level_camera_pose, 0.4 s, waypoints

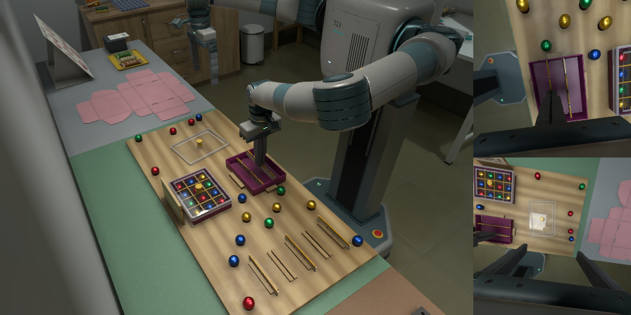R -127 525 1090, 0 100 0, -52 0 85, 128. L 57 732 850, 0 100 0, -85 0 -52, 2. Base. Camera 791, -2 64 77, 100 3 0
R468631522500600500448500585128 L514683462500600500415500448002 B500500500

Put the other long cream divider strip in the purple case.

L514686462500600500415500448000
